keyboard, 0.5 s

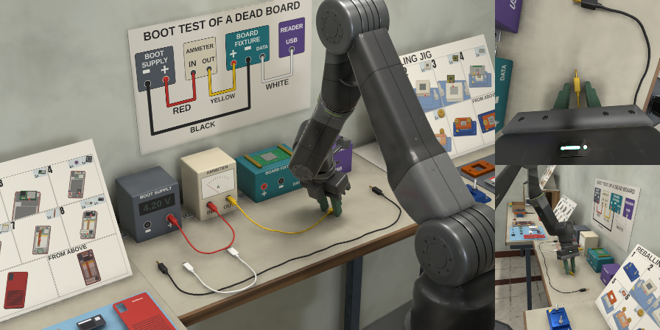R 174 952 1546, 22 94 26, 76 0 -65, 28. Camera 968, -1 47 88, 100 3 0

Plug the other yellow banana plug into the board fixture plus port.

> a1 r20 w1 x28
